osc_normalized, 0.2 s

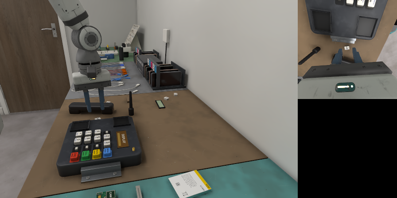R 453 87 60, 1 0 -100, -100 3 -1, 32. Base. Camera 370 -506 339, 39 83 -40, 90 -43 0

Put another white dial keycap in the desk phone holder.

[0.013, 0.063, -0.087, 0.005, 0.001, 0.077, 0.42, 0.000, 0.000, 0.000]
